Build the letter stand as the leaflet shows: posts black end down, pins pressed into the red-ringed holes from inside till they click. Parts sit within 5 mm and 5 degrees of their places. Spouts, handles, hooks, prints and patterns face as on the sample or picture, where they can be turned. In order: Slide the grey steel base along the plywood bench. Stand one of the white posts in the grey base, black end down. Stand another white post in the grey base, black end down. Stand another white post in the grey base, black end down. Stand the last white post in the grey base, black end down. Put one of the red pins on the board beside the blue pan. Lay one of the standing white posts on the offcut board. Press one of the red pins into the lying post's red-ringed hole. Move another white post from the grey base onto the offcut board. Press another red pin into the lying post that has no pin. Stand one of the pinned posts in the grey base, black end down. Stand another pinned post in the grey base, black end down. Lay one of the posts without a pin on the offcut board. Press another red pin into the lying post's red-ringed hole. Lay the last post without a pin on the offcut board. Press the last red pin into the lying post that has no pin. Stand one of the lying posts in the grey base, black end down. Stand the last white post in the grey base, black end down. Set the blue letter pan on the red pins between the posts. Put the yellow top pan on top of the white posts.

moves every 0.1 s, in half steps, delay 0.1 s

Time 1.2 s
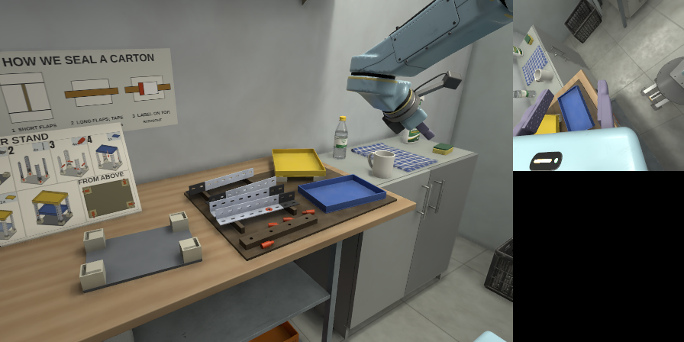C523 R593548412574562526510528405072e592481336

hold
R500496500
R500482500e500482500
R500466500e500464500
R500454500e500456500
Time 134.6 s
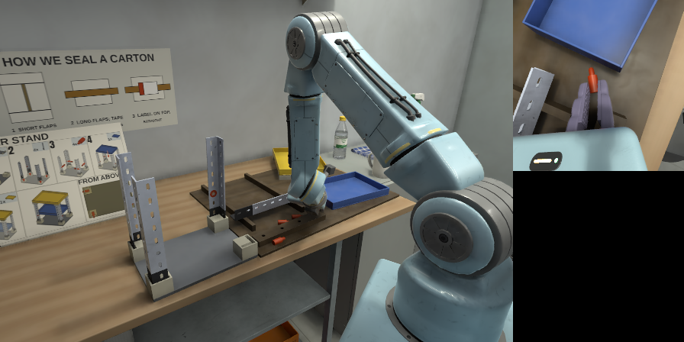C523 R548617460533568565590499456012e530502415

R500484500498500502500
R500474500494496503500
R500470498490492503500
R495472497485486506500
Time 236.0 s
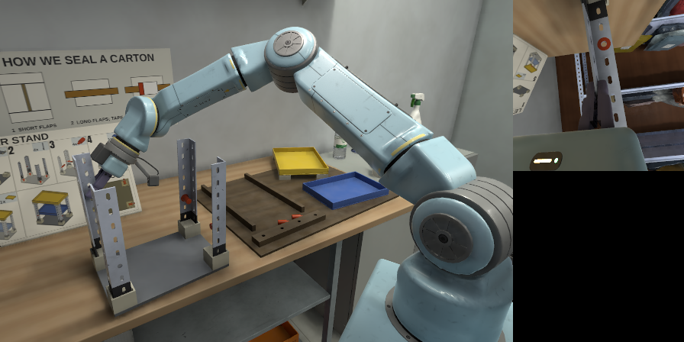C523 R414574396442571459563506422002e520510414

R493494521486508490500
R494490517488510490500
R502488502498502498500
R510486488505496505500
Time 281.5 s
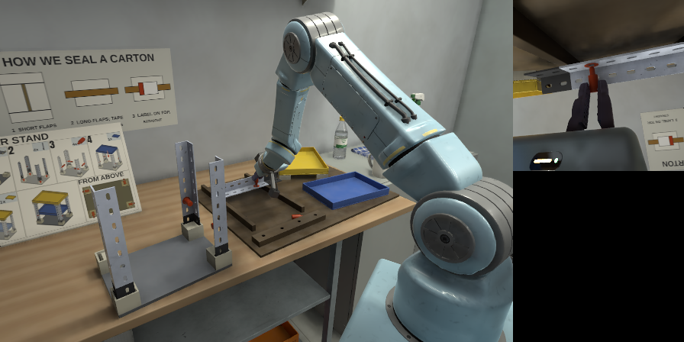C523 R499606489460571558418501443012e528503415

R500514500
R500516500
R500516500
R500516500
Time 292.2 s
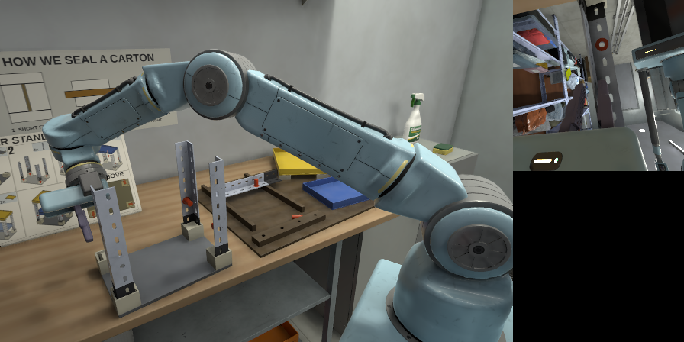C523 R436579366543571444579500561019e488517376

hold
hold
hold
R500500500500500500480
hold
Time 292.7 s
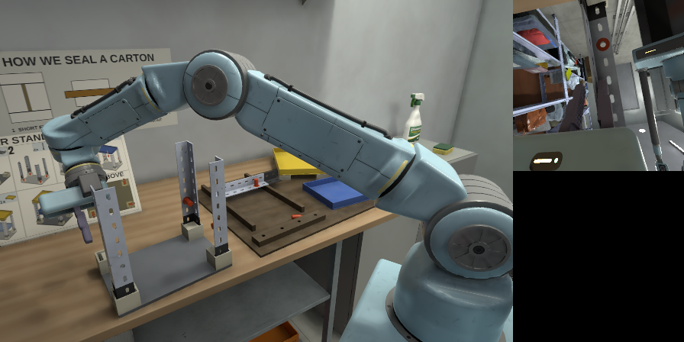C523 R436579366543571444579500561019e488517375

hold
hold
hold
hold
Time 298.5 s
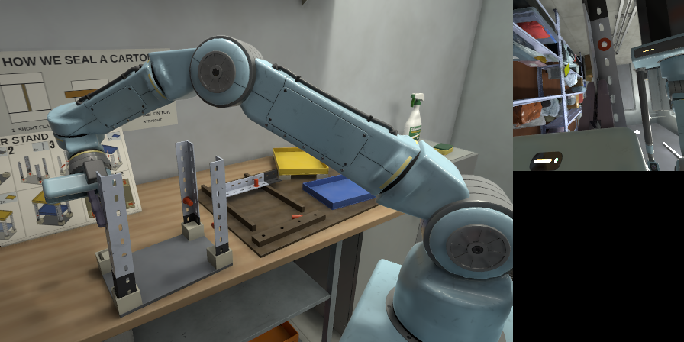C523 R438574367541571443578506563002e491513376

R480500489510510486500
R482500490508508489500
R496498499502502500500
R509496507495496509500
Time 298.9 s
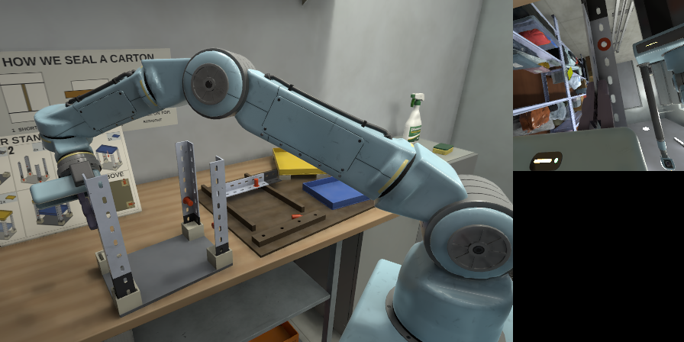C523 R435574365544571445580496559002e489517375

R518494513490492514500
R516496512492492513500
R502498502498498502500
R487498492507506493500
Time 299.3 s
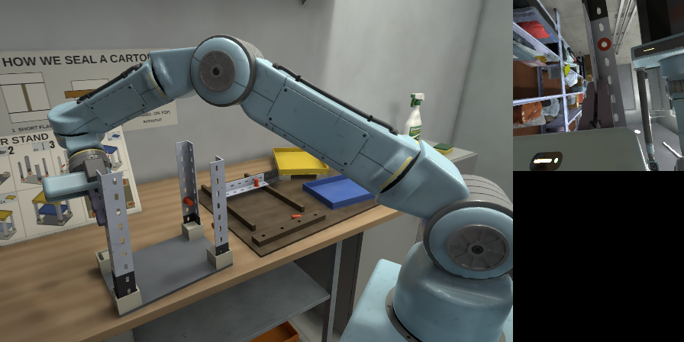C523 R437573367541571443578505562002e491513376

R480500489510510486500
R484498490508508489500
R502496502498498502500
R518494512490492514500e518474515
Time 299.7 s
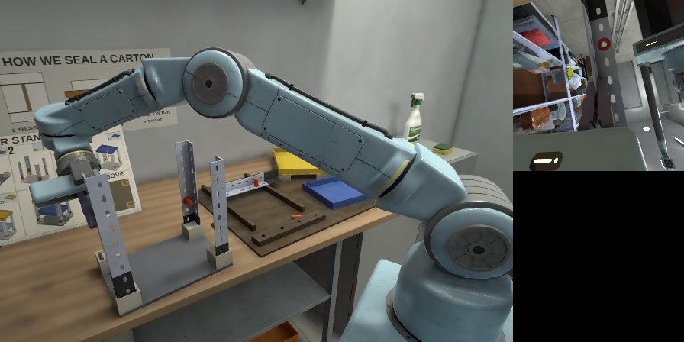C523 R435573366544571445580498560002e489516375

R511494508495496509500e512484512
R493498497504502497500
R491500493505502495500
hold
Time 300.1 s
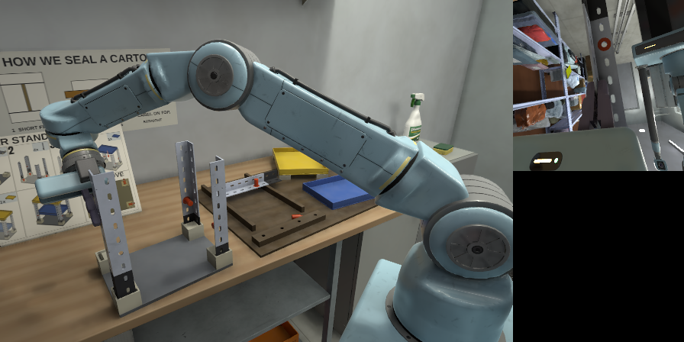C523 R436572366543571444579500561002e490515376

hold
hold
R498494500
R498488500500500500500
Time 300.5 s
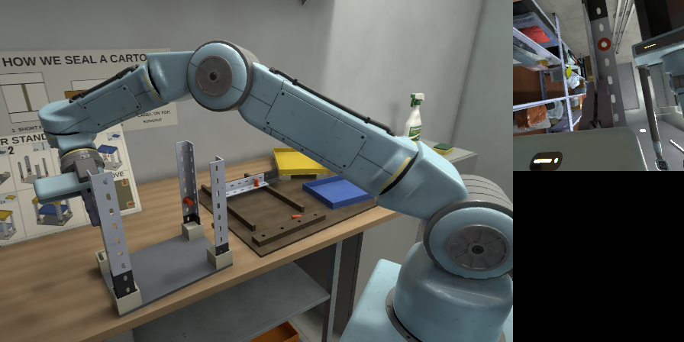C523 R436572366543571444579500561002e490514376

R498478500
R500466500498502500500
R500458502493504505500
R500456502489508510500
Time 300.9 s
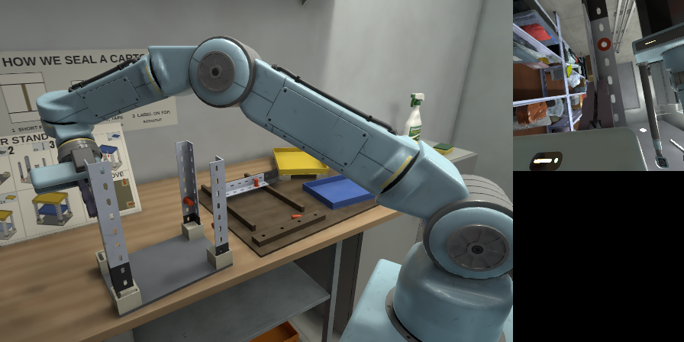C523 R435567366542571443580501560002e491513376

R500456502486514516500
R501458504481518521500
R501462508479520523500
R501464510481520523500
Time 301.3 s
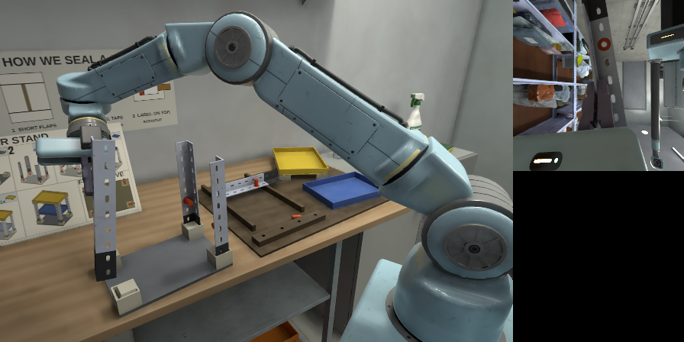C523 R436558367526568431585519550002e497505379

R504464512481522523500
R505466518483522525500
R505468521485524524500
R507468523487524524500
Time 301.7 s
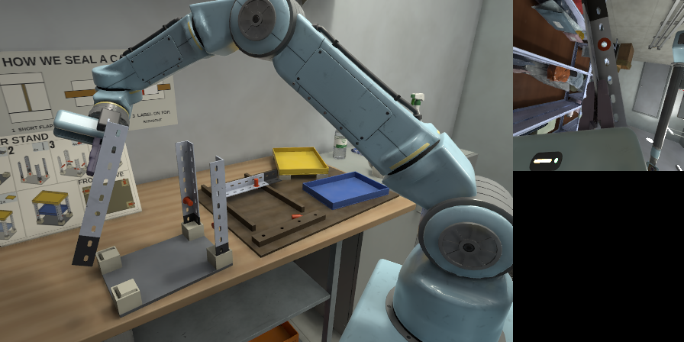C523 R436550370501560420586540532002e506496382

R510468527490526526500
R513470530490526526500
R515472534492528525500
R516474538495528523500
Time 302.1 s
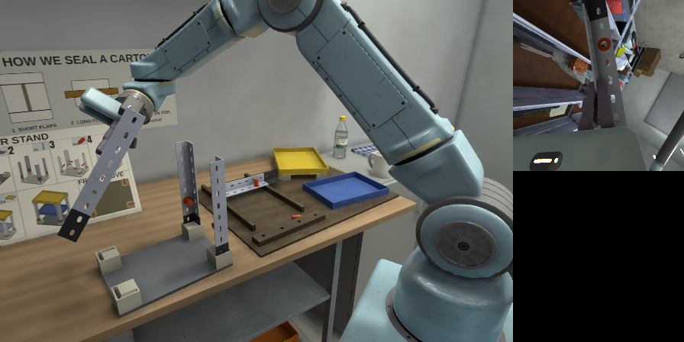C523 R438544375474551418580558511002e517487384

R516476540497528521500
R516478542499530520500
R519480546501530520500
R521480545503532520500
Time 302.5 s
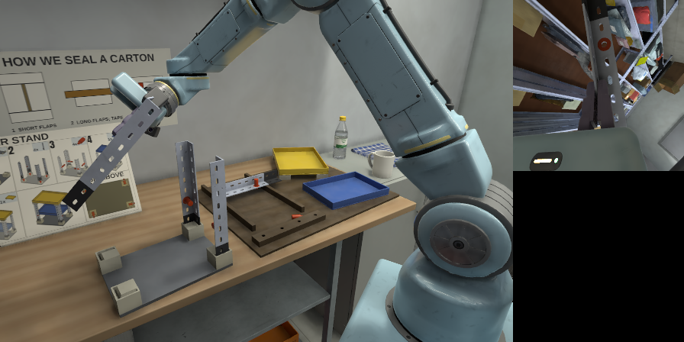C523 R442539384449543426570571493002e527480383

R521482549505532518500
R524484551506532515500
R524488553510534513500
R527490557512536510500
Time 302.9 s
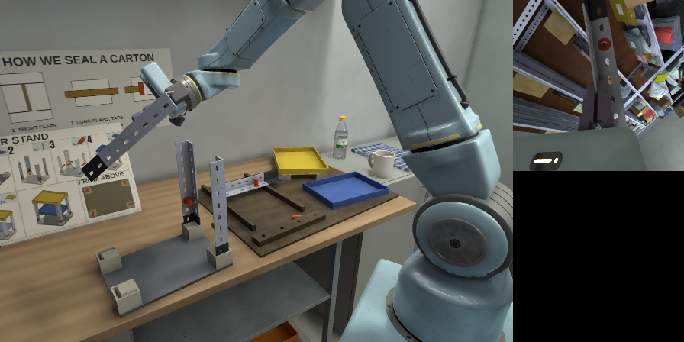C523 R447535397425538446555581480002e538473380

R527490557511534508500
R527494559513534506500
R529496558515534504500
R531498560514534500500
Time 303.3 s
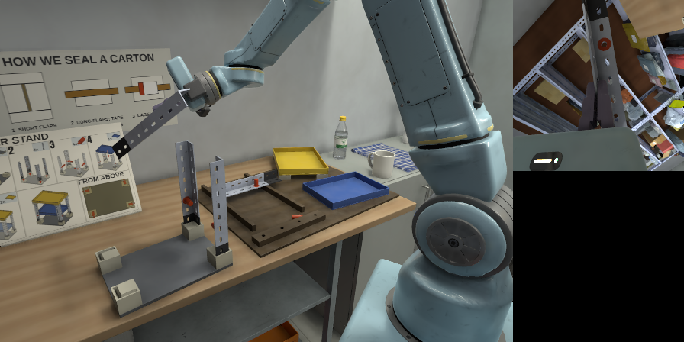C523 R452534408413538468546585475002e543470377

R529502560516534498500
R529504558516532496500
R531506558517532493500
R531508558517532491500
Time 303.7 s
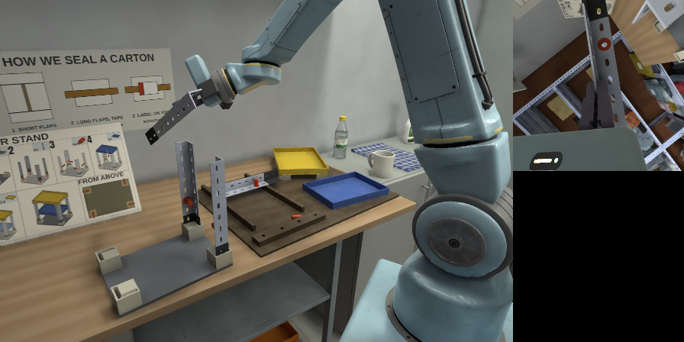C523 R459535421410542495542587474002e548467373

R531512558516532487500
R532512556514532486500
R532516556516530486500
R532518556516528484500
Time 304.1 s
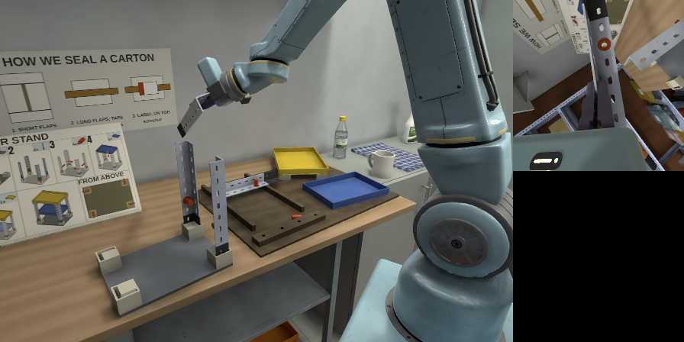C523 R465538433416550522544586474002e550466370

R530520554513528480500
R530522552513528478500
R529526548511528476500
R529526546511526476500
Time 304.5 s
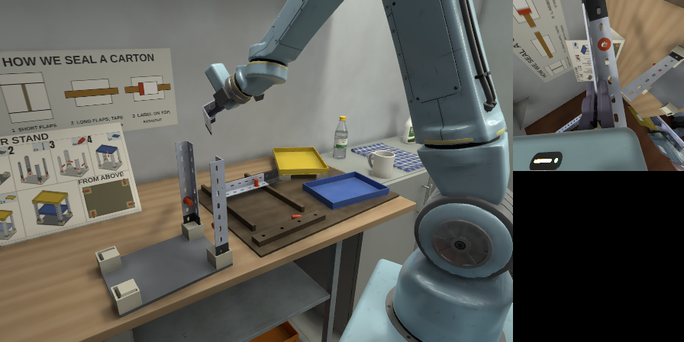C523 R472543445432558544551581472002e548466370

R529528546510524474500
R529532544508524473500
R526534543506524473500
R528534540504524471500
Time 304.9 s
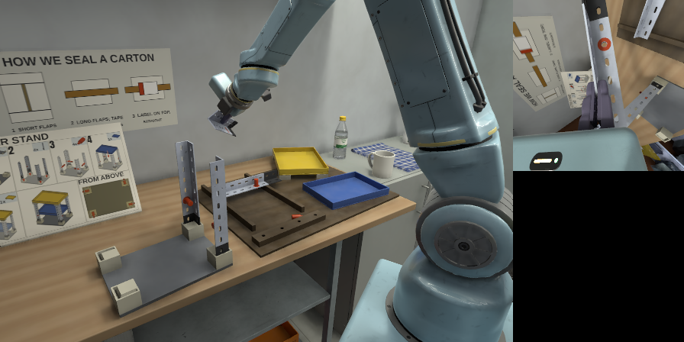C523 R479550455454566559561572466002e542468371

R526536537504522471500
R525540535502522471500
R521542531500522470500
R525544531500522470500
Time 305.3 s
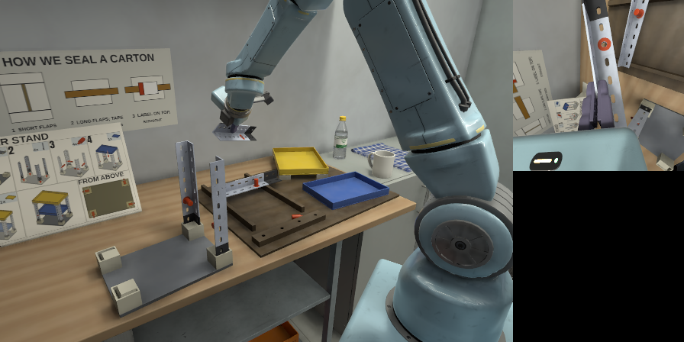C523 R484558463481573566568558456002e536473378

R522548527498520470500
R518550524496520470500
R517554522493522469500
R517556518493520469500
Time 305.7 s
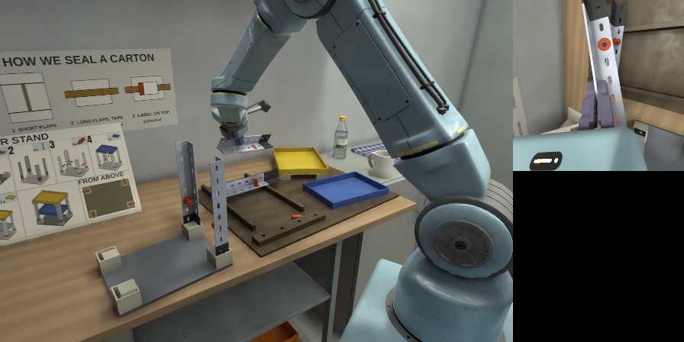C523 R490571470513576564571538441002e524483387

R514560514491520469500
R512564510490520471500
R509566507488520473500
R509570505488520473500
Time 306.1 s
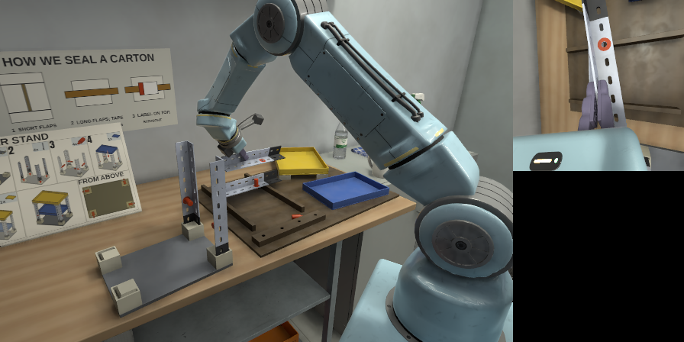C523 R492585473539575554567517428002e513497395

R507572503488520475500
R504572501491516479500
R502562500494510485500
R502554500497506490500
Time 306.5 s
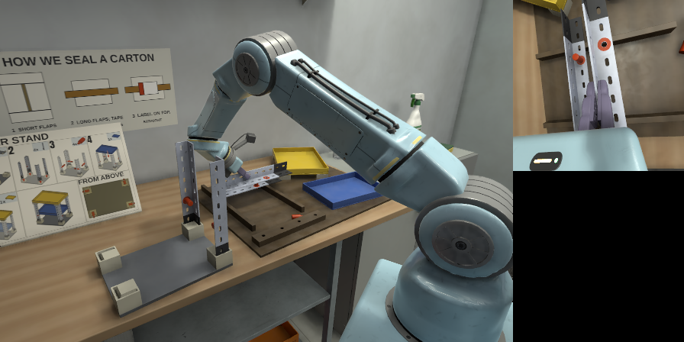C523 R493599473555572543560502420002e506511400

R502540500
R500522500
R500508498
hold
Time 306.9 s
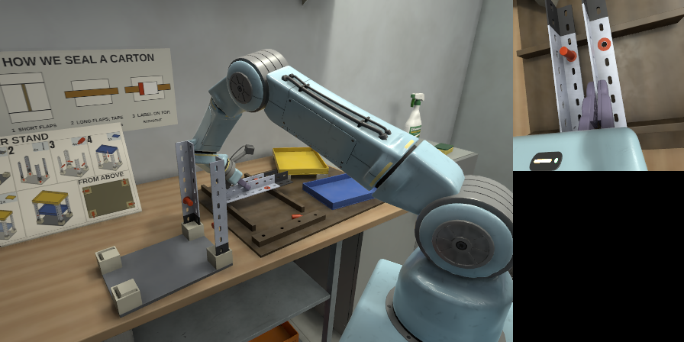C523 R494606473558571541558500419002e502519402

hold
hold
R500500500496500503500
R500500500495502507500
R500500500495502507500
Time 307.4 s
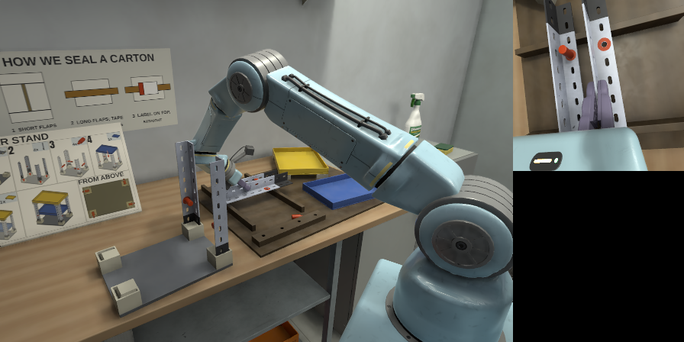C523 R493607473557572540558499419002e503518403

R500502500495500507500
R500504500
R500502500
R500502498
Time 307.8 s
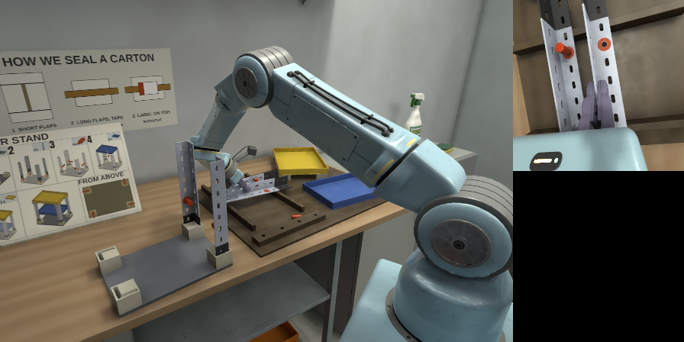C523 R493608473553576537558500419002e505517405

hold
hold
hold
R500498500500500500513
hold
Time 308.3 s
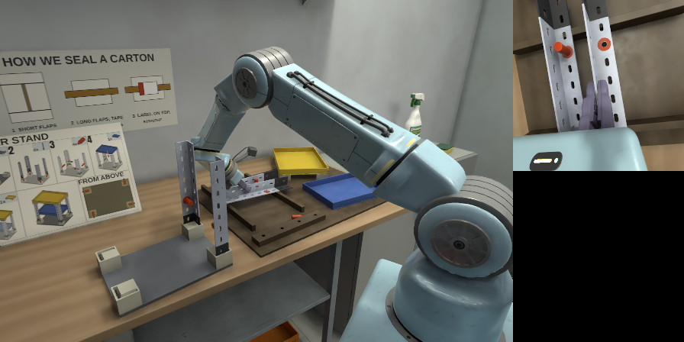C523 R493608473553576538558500419002e505517405

hold
hold
hold
hold
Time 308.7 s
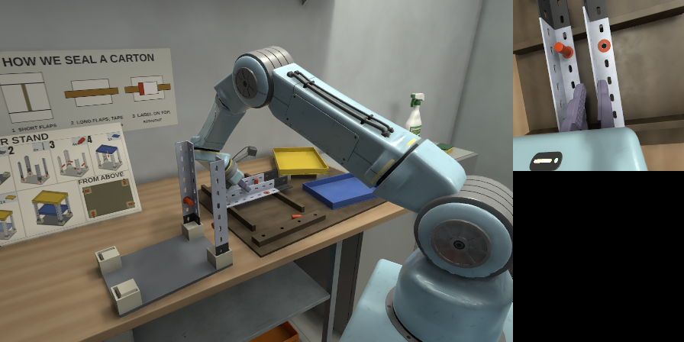C523 R493608473553576538558500419019e505517405

R502498500
R504492497
R507480493500502500500
R512470488500506500500
R528466482504512501500
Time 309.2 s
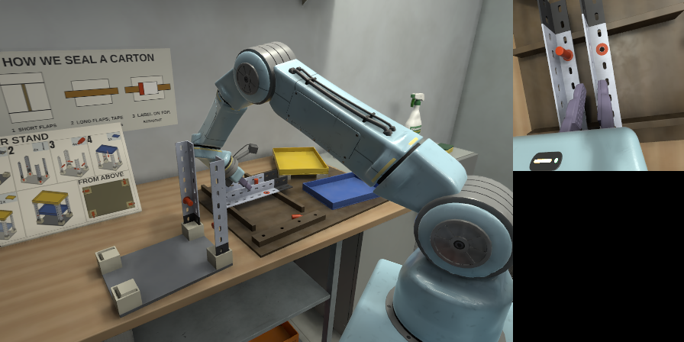C523 R495605472554576537557500418019e506515404

R543466474506518501500
R557478463508526501500
R566494456508532501500
R572508451506534499500
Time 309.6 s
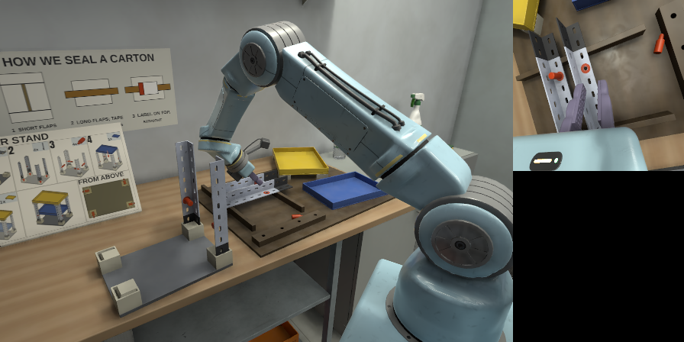C523 R505599465558575532543505410019e509507400

R569516447502534498500
R566524440497534494500
R559526435495530493500
R546528439493522493500
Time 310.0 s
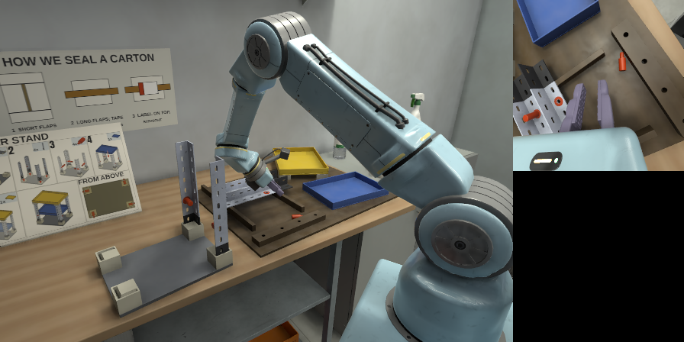C523 R520603453566573517520504402019e511503399

R533526449493516495500
R518524469495508497500
R508518485
R501510496498500498500
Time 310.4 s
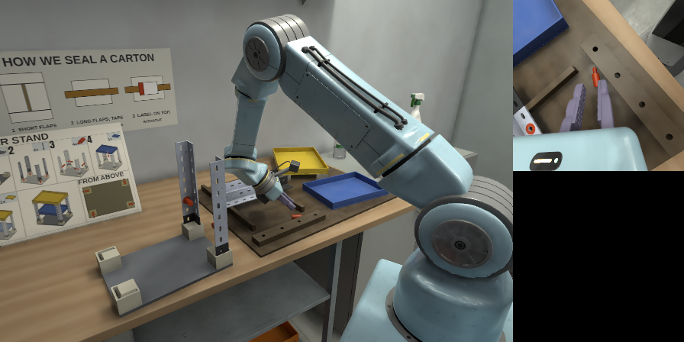C523 R526609444570571508510500401019e510504400

hold
hold
hold
R498516502500498500500
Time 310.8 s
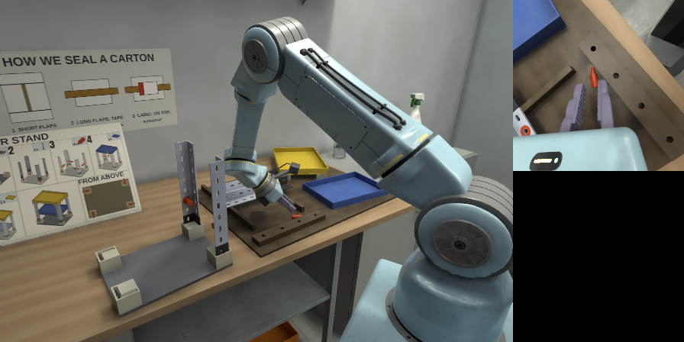C523 R526609444570571507510499401019e510505400

R496530503500496500500
R498534502
R500526502
R503518504
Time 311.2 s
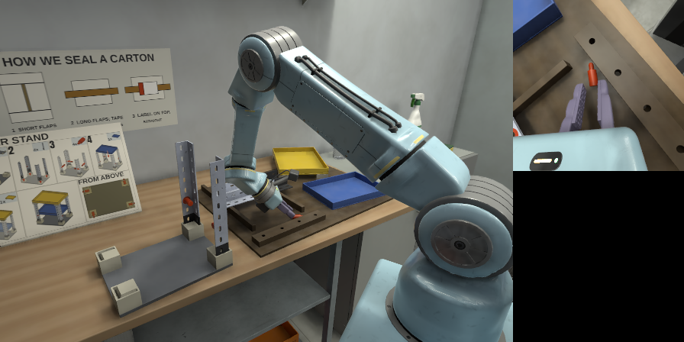C523 R526616444570571508512499401019e508510402

R505510503
R507504505
R509500507
R507500507
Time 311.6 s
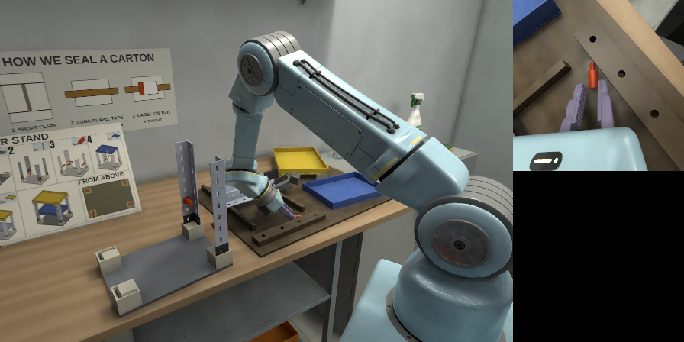C523 R527617446570571508512499401019e508511403

R507500505
R505500503
hold
hold
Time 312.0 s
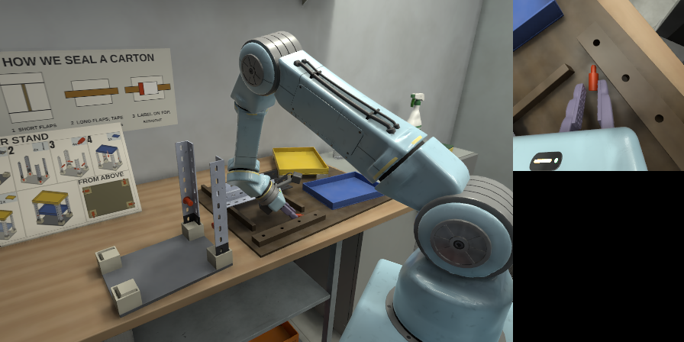C523 R528617446570571508512499401019e508511403

hold
R500500500500500502481
hold
R500500500500500500500
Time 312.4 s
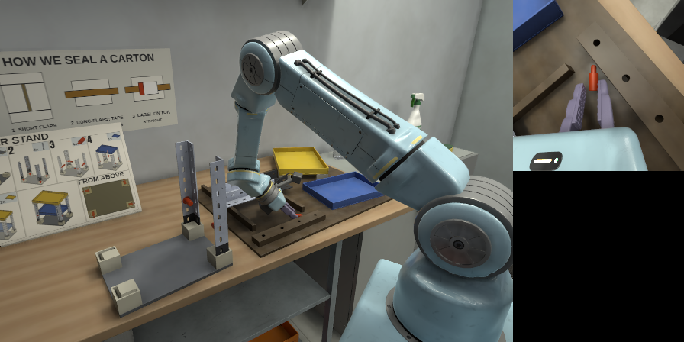C523 R528617446569571508512500401016e508511403

hold
hold
hold
hold
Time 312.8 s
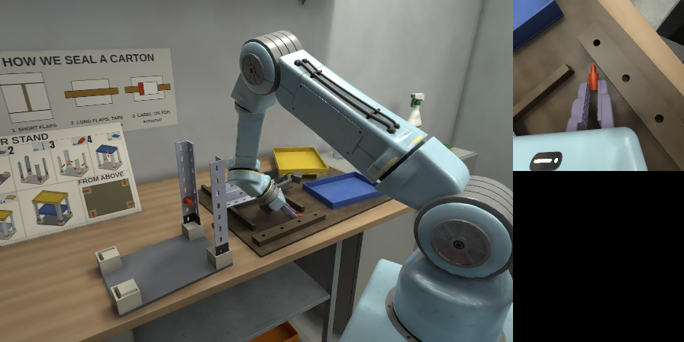C523 R528617446570571508512499401013e508511403

hold
R496500503
R495500507
hold
hold
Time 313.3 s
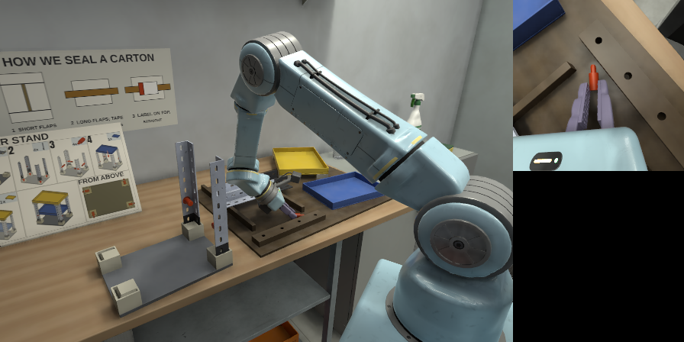C523 R527617447570571508512499401013e508511404

hold
R500500500500500500510
R500500500500500500506
hold
hold
